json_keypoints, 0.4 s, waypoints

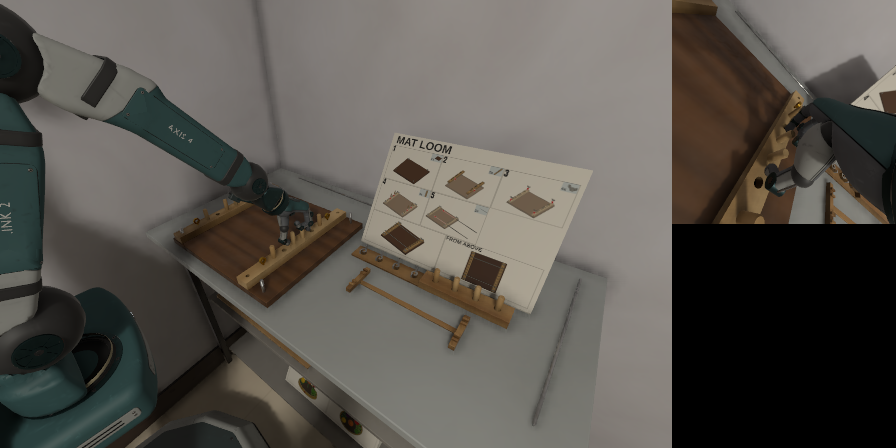R 544 56 54, 0 -3 -100, 99 13 0, 39, tips 15 10 115, 15 84 117, 7 44 74. Base. Camera 194 -486 526, 55 61 -57, 73 -69 -4
{"arm": {"points": [543.3, 60.1, 173.7, 514.5, 52.0, 53.8, 573.3, 59.9, 53.8], "thumb": [14.9, 9.6, 115.2], "index": [14.8, 84.3, 116.7], "middle": [6.5, 43.7, 73.8]}, "base": [0.0, 0.0, 0.000]}

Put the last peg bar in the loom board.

{"arm": {"points": [543.5, 60.2, 174.0, 520.2, 52.6, 54.1, 568.1, 59.0, 54.1], "thumb": [15.7, 16.9, 106.5], "index": [15.8, 75.4, 107.6], "middle": [6.5, 43.2, 73.7]}}
